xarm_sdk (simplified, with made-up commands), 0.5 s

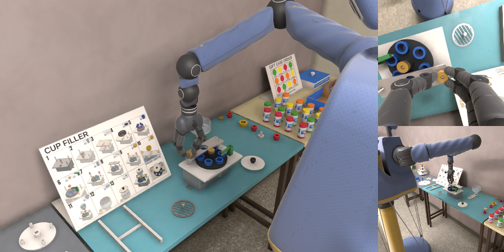R 682 -70 170, 0 0 -100, 32 95 0, 12, tips 0 -18 175, 15 16 177, -15 18 177. Base. Camera -128 696 961, 62 -59 -52, -69 -72 -1
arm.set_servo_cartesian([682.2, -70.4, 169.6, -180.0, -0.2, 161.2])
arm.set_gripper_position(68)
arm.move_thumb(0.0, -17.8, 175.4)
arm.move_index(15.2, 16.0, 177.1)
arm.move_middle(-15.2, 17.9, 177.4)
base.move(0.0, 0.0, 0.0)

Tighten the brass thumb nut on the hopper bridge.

arm.set_servo_cartesian([681.7, -69.6, 169.7, -179.9, -0.1, 124.4])
arm.set_gripper_position(0)
arm.move_thumb(0.0, 7.4, 162.7)
arm.move_index(15.2, -2.4, 169.1)
arm.move_middle(-15.2, -2.2, 169.1)
